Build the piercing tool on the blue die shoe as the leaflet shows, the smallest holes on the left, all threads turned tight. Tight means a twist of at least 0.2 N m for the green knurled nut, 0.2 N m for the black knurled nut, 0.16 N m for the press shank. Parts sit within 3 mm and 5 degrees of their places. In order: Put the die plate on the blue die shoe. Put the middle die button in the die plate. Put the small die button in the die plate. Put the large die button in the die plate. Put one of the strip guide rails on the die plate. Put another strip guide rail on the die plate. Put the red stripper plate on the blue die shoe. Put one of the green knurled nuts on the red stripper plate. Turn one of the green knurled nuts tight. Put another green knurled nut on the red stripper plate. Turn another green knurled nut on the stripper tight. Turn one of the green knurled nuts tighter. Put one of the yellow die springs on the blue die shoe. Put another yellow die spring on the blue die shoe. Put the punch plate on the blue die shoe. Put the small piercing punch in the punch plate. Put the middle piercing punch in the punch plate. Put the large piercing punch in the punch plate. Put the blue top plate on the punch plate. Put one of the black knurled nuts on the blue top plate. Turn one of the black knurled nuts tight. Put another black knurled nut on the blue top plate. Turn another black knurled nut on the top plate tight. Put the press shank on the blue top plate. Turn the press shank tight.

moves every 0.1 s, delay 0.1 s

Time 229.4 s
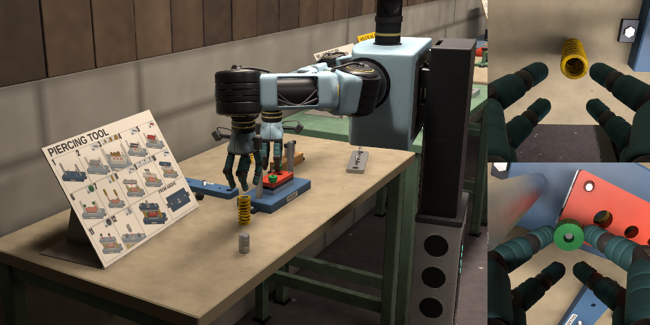C518 R519648704500600500485500401021t518482631i519519631m481511629r481489629e570588760 L498639640500600500553500585033t519525631i519475631m481475631r481525631e497566565

R501500495500471500500t500496500i500504500m500503500r500497500
R501500492500453500500
R503500491500443500500t500499500i500501500m500505500r500494501
R504500491500438501500m500506501r500493501
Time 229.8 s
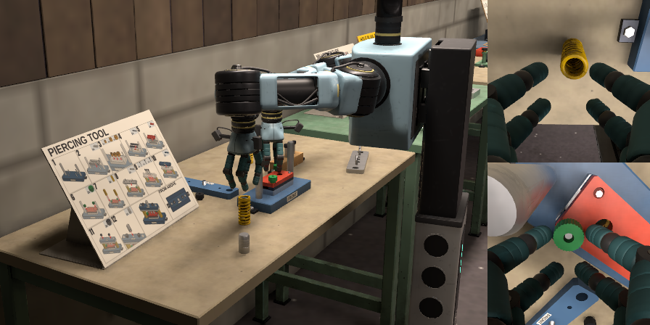C518 R519648703500600500510500400027t518478631i519522631m481513629r481488629e570587759 L498639640500600500553500585033t519525631i519475631m481475631r481525631e497566565

R506499491500437501500m500506501r500493501
R508499492500437500500m500505501r500495501
R509499494500437500500m500503501
R510500495500437500500m500502501r500498501e498493500
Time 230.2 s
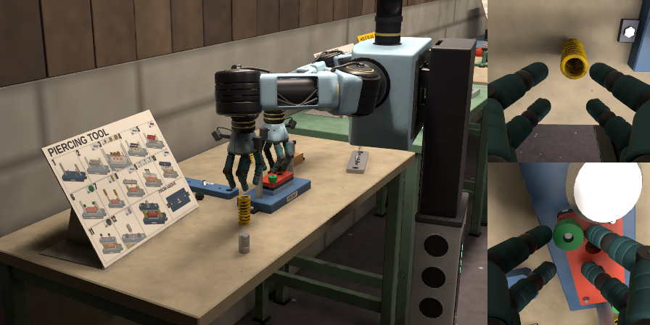C518 R520648700500600500577500436027t518479631i519522631m481520630r481480630e568586759 L499639640500600500553500585033t519525631i519475631m481475631r481525631e497566565

R510500497500436500500e500492502
R509500498500447500500t500505500i500495499m500496500r500504500e500492502
R506499499500466500500t500506498i500489497m500490497r500510497
R502499500500494500500t500503500i500496500m500496500r500504500
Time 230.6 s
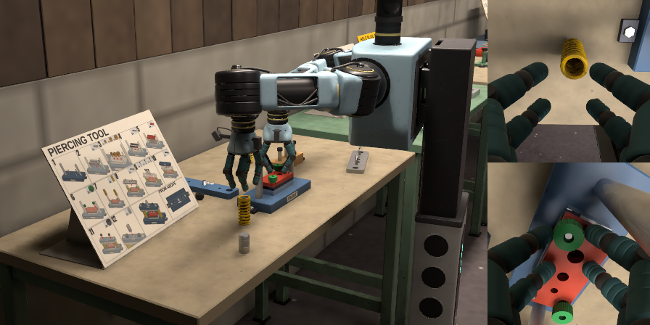C518 R523648698500600500600500496022t518481631i519520631m481519631r481481631e568584759 L498639640500600500553500585033t519525631i519475631m481475631r481525631e497566565

R497499500500523500500t500506498i500490497m500491497r500508497
R494499501500545500500t500513495i500481492m500485493r500515493
R493500502500557500500t500516493i500477489m500481491r500519491
R493500504500562500500t500513495i500480491m500489495r500511495
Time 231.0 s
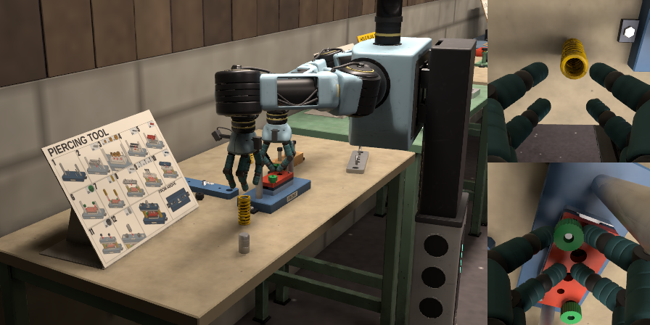C518 R522648699500600500596500473019t518483630i519518631m481506626r481493626e568584759 L498639640500600500553500585033t519525631i519475631m481475631r481525631e497566565

R493499506500563500500i500480492r500507498
R494499507501564500500t500512496i500481493m500494498r500506498
R496499508501564500500i500482493m500495498r500505498e502502501
R497499509501564500500t501510497i500483494m500496499
